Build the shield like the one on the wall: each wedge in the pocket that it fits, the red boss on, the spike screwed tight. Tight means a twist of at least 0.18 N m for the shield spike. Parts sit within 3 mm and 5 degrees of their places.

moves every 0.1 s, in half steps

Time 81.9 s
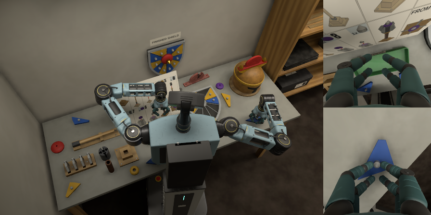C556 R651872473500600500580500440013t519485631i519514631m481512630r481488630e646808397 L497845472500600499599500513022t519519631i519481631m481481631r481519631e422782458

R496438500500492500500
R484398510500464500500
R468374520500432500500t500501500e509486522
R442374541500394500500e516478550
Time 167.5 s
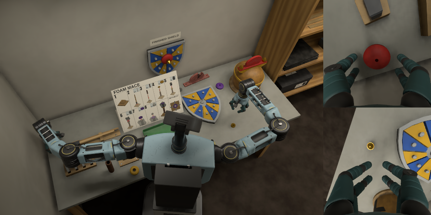C556 R616845479500600500421500562022t519481631i519519631m481519631r481481631e639785406 L337867429501600500500500400086t519551631i519449631m481449631r481551631e391794378

L500540500
L500544500
L501536498
L501526498
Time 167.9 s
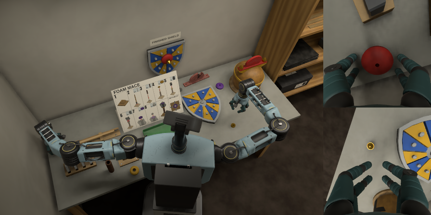C556 R616845479500600500421500562022t519481631i519519631m481519631r481481631e639785406 L337874429501600500500500400086t519551631i519449631m481449631r481551631e390795381

L501514498
L501506498
hold
Lt500495500i500505500m500505500r500495500
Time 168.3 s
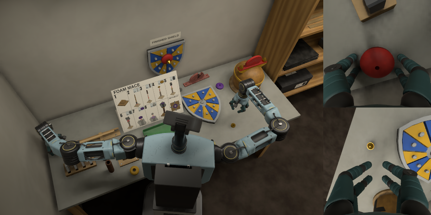C556 R616845479500600500421500562022t519481631i519519631m481519631r481481631e639785406 L337876429501600500500500400086t519551631i519449631m481449631r481551631e390795381

Lt500489500i500511500m500511500r500489500
Lt500489500i500511500m500511500r500489500
Lt500499500i500501500m500501500r500499500
Lt500500499i500502500m500503500r500498500
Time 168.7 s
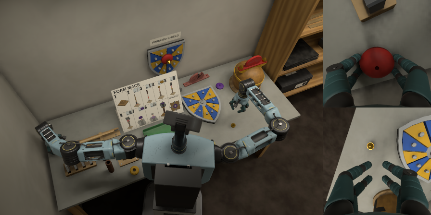C556 R616845479500600500421500562022t519481631i519519631m481519631r481481631e639785406 L337876429501600500500500400069t519542631i519457631m481457631r481542631e390795381

hold
Lt500497500i500504500m500504500r500496500
Lm500504500
hold
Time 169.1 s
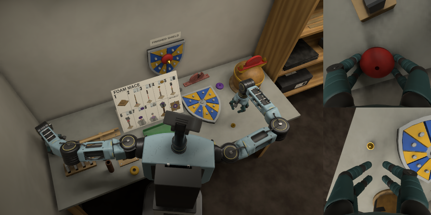C556 R616845479500600500421500562022t519481631i519519631m481519631r481481631e639785406 L337876429501600500500500400068t519542631i519458631m481457631r481542631e390795381

hold
L501472498
L501442498
Re500498500 L504402497e504490469
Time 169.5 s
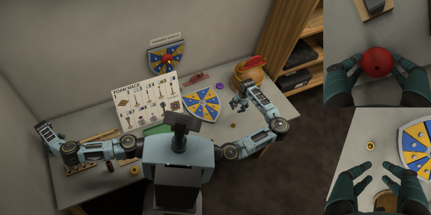C556 R615845479500600500421500562022t519481631i519519631m481519631r481481631e639785406 L337871429501600500500500400067t519542631i519459631m481458631r481541631e390795380

L508376497e504488464
L527374495
L546388493
L563420490
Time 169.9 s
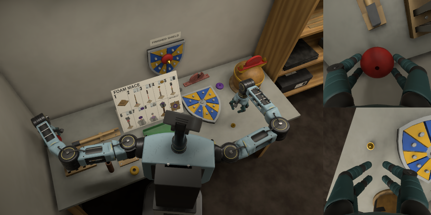C556 R616845479500600500421500562022t519481631i519519631m481519631r481481631e639784406 L341853429500600500500500400067t519542631i519459631m481458631r481541631e392792374

L567448490
L561472490
L548486492
L534494494e505506480
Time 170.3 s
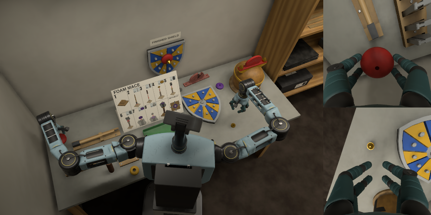C556 R616845479500600500421500562022t519481631i519519631m481519631r481481631e639784406 L349848428500600500500500400066t519542631i519459631m481459631r481541631e394791366

L521498497e503508490
L512498497e503506495
hold
hold
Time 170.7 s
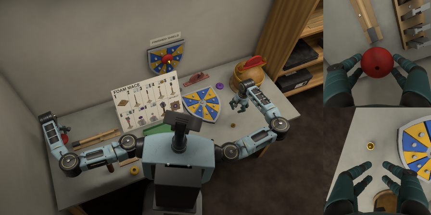C556 R616846479500600500421500562022t519481631i519519631m481519631r481481631e639784406 L351848428501600500500500400066t519542631i519459631m481459631r481541631e394792365

L503498499
hold
hold
B501497500
B504487500
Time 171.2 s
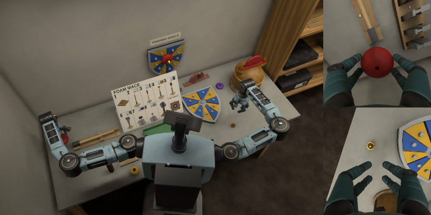C556 R616845479500600500421500562022t519481631i519519631m481519631r481481631e639784406 L352848428501600500500500400066t519542631i519460631m481459631r481541631e395792365

B507473500
R509504500500502500500 B511460500
B514450499
B516442499
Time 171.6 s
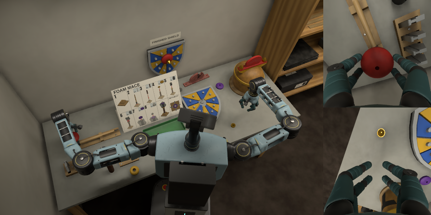C556 R634846482500600500422500562022t519481631i519519631m481519631r481481631e654784409 L370848432501600500500500400066t519541631i519460631m481459631r481541631e409791367

B517438500
B517439500
B516443500
B514451499
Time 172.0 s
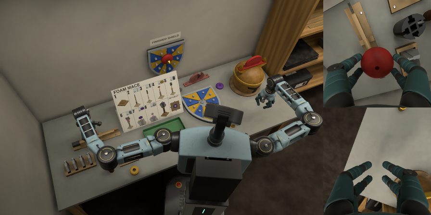C556 R660846487500600500422500562022t519481631i519519631m481519631r481481631e679784414 L395847437500600500500500400066t519541631i519460631m481459631r481541631e435792373

B511461500
B508474500
B503488500
hold
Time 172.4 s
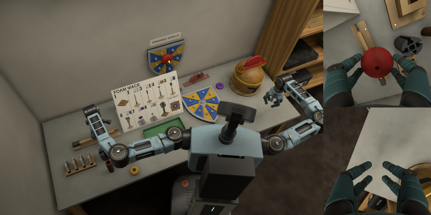C556 R670846489500600500422500563022t519481631i519519631m481519631r481481631e692784416 L405847439500600500500500400066t519541631i519460631m481459631r481541631e447792375

hold
hold
hold
hold
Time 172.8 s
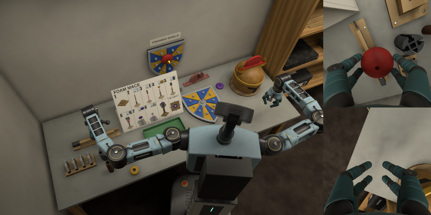C556 R668845488500600500422501563022t519481631i519519631m481519631r481481631e691784416 L404848438501600500500500400066t519541631i519460631m481459631r481541631e447792375

hold
hold
hold
L529498496500506500500
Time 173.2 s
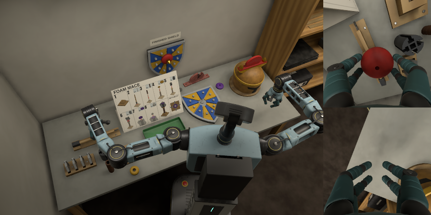C556 R668845488500600500422500563022t519481631i519519631m481519631r481481631e691784416 L404848438501600500500500400066t519541631i519460631m481459631r481541631e447792375

L561498494500516500500
L607498494500530500500
L641498498500544500500e522498451
L666498507500556500500e520502454
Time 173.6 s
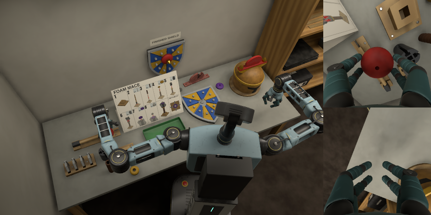C556 R668845488500600500422500563022t519481631i519519631m481519631r481481631e691784416 L420848439500600500484500401066t519541631i519460631m481459631r481541631e449791369

L679500516499562497500e513506473
L684500525499566497500e503502495
L685500532499566497500e491502518
L685498541499566497500e478504545
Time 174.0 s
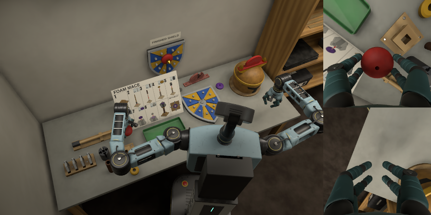C556 R669846488500600500422500563022t519481631i519519631m481519631r481481631e691784416 L448848443499600500451499413066t519541631i519460631m481459631r481541631e450791366

L682498547499566497500e469504574
L682500551500566496500e464504605
L680500555500566496500e464504634
L679500561500566496500e469506663
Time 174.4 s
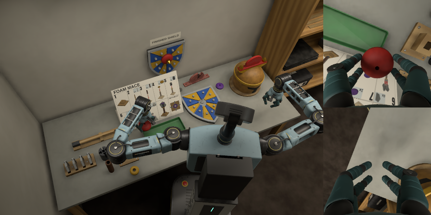C556 R669846488500600500422500563022t519481631i519519631m481519631r481481631e691784416 L476848452500600499424499435066t519541631i519460631m481459631r481541631e445792380

L678500564501566498500e486508689
L676500568501568498500
L674500572501568498500
L674498576499568497500
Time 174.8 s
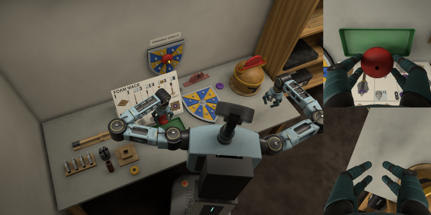C556 R669846488500600500422501563022t519481631i519519631m481519631r481481631e691784416 L499848462499600499407499462066t519541631i519460631m481459631r481541631e444793411

L673498580502566496500
L670498585502566496500
L668498589502566496500
L666500594501566498500e639500648
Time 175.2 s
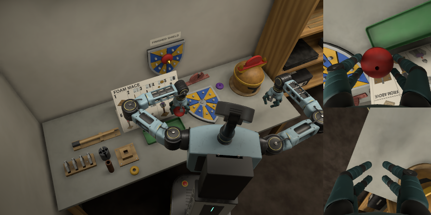C556 R669846488500600500422500563022t519481631i519519631m481519631r481481631e691784416 L525848476499600499400499497066t519541631i519460631m481459631r481541631e458794441

L661500599501566498500
L656500605503566499500
L647500609504566497500
L632506609504562497500
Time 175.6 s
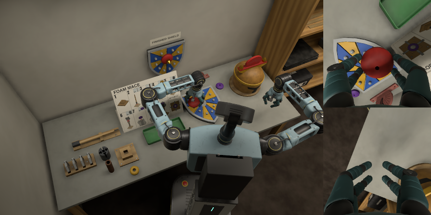C556 R669846488500600500422500563022t519481631i519519631m481519631r481481631e692785415 L549848493499600498405500532066t519541631i519460631m481459631r481541631e481794460

L613516602504554497500
L588532585503544499500
L561546566503534499500
L535550542503524499500
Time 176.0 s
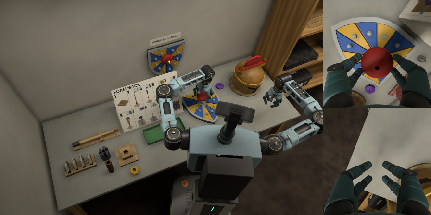C556 R669846488500600500422500563022t519481631i519519631m481519631r481481631e692785415 L566853509499600498418500557066t519541631i519460631m481459631r481541631e501796466

L516548521
L505538509503508499500
L501528503
L500516500503502499500
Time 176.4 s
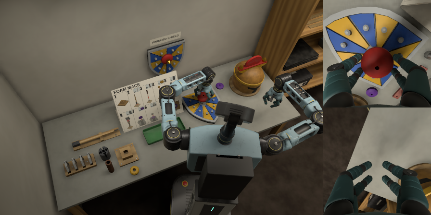C556 R669846488500600500422500563022t519481631i519519631m481519631r481481631e692785415 L567859511499600499421500561066t519541631i519460631m481459631r481541631e505799467

hold
hold
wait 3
L496498498
L495498497
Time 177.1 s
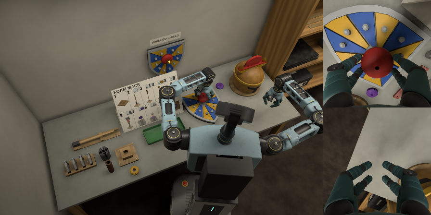C556 R669846488500600500422500563022t519481631i519519631m481519631r481481631e692785415 L567860511500600500421500561066t519541631i519460631m481459631r481541631e505799467

hold
L495500497
hold
hold
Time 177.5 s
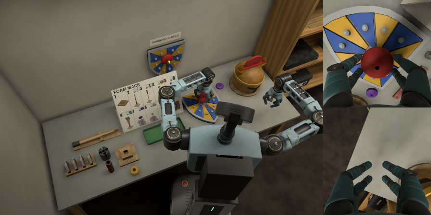C556 R669846488500600500422500563022t519481631i519519631m481519631r481481631e692785415 L567860511500600500421500561066t519541631i519460631m481459631r481541631e504799467

hold
L499504497
L501510498
L501514498
L499516497
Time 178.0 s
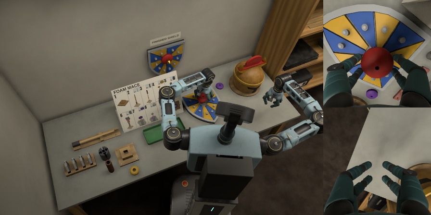C556 R669846488500600500422500563022t519481631i519519631m481519631r481481631e692785415 L567861511500600499421500561066t519541631i519460631m481459631r481541631e505800467

L498516499
L496518498
L498522499
L499526497
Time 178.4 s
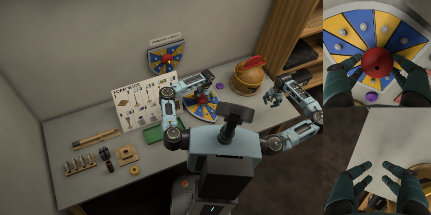C556 R669846488500600500422500563022t519481631i519519631m481519631r481481631e692785415 L567865511500600499421500561066t519541631i519460631m481459631r481541631e505801467

L499528497
L497528496
L496524498
L496518498
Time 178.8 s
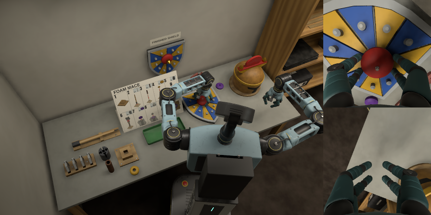C556 R669846488500600500422500563022t519481631i519519631m481519631r481481631e692785415 L567869511499600499421500561066t519541631i519460631m481459631r481541631e506803466

L498510499
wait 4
Lm500501500r500499500
Lt500501500i500499500m500499500r500501500
Lt500504500i500496500m500496500r500504500
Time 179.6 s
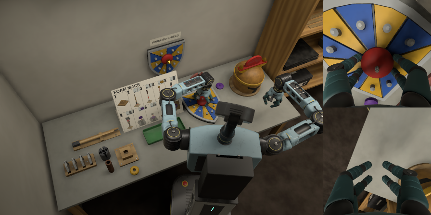C556 R669846488500600500422500563022t519481631i519519631m481519631r481481631e692785415 L567870511500600499421500561066t519541631i519460631m481459631r481541631e506804466

Lt500506500i500494500m500494500r500506500
Lt500507500i500492500m500493500r500507500
hold
hold
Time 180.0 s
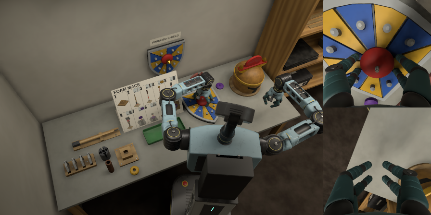C556 R669846488500600500422500563022t519481631i519519631m481519631r481481631e692785415 L567870511500600499421500561080t519549631i519453632m481452631r481547632e506804466

L497494496
L499470497500502500500
L504440493
L520406477500508500500
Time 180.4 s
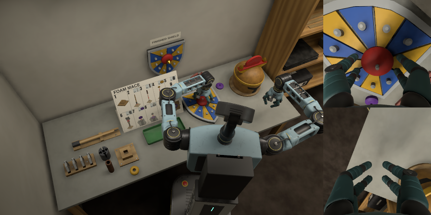C556 R669846488500600500422500563022t519481631i519519631m481519631r481481631e692785415 L567867511499600500421500561082t519549631i519451632m481451631r481548631e505802466

L542386454500516500500t500495500i500505500m500505500r500495500
L573396422500522500500t500489500i500511500m500511500r500489500
L600420395500526500500t500489500m500511500
L619454375498528499500t500489500i500511500m500511500r500489500
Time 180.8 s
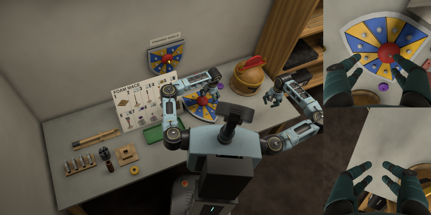C556 R669846488500600500422500563022t519481631i519519631m481519631r481481631e692785415 L577851502499600500427500569065t519540631i519459632m481459631r481540632e508795467

L627476368498530499500t500489500i500511500m500511500r500489500
L629496363498530499500t500488500i500511500m500512500r500488500
L628508365498530499500t500488500i500512500m500512500r500488500
L616524376500528500500t500489499i500513499m500512499r500488499
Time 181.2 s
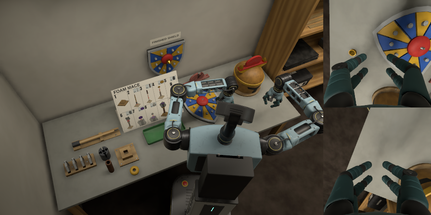C556 R669846488500600500422500563022t519481631i519519631m481519631r481481631e691785415 L598848481499600500439500579039t519526631i519471632m481472632r481528632e523794466

L601540393500524500500t500497499i500505499m500505499r500495499
L574558421499520497500t500496500i500505500m500505500r500495500
L550566444499516497500t500498500i500504499m500503499r500496499
L526564470i500503499r500497499
